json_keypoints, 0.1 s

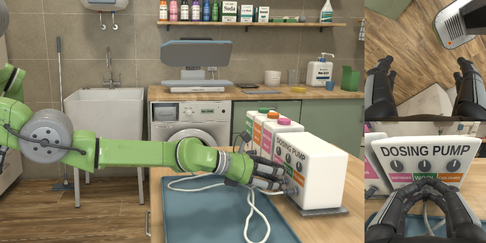R 290 -809 65, 26 -93 -28, -96 -27 0, 0, tips 19 -3 147, 18 6 148, -18 11 145, -18 -13 146. L 385 -56 36, 0 0 -100, -86 51 0, 126, tips 18 74 147, 18 -74 147, -18 -74 147, -18 74 147. Base. Camera -465 -622 400, 96 8 -26, 8 -100 1
{"right": {"points": [259.1, -698.0, 98.1, 299.8, -806.4, 64.9, 280.6, -811.8, 64.9], "thumb": [18.6, -2.7, 146.5], "index": [18.4, 6.4, 147.8], "middle": [-18.4, 10.6, 145.3], "ring": [-18.4, -12.7, 145.7]}, "left": {"points": [385.1, -55.5, 155.6, 322.4, -18.1, 35.6, 447.6, -93.3, 35.6], "thumb": [18.4, 74.0, 146.6], "index": [18.4, -74.1, 146.5], "middle": [-18.4, -74.1, 146.5], "ring": [-18.4, 74.1, 146.5]}, "base": [0.0, 0.0, 0.000]}

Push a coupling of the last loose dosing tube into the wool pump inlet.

{"right": {"points": [260.9, -705.3, 98.7, 302.0, -814.3, 68.0, 282.7, -819.7, 67.9], "thumb": [18.6, 23.8, 128.9], "index": [18.4, -32.7, 118.8], "middle": [-18.4, -24.8, 123.1], "ring": [-18.4, 23.2, 124.2]}, "left": {"points": [385.3, -56.3, 155.4, 322.5, -18.6, 35.5, 447.8, -93.8, 35.3]}, "base": [0.0, -0.1, 0.000]}
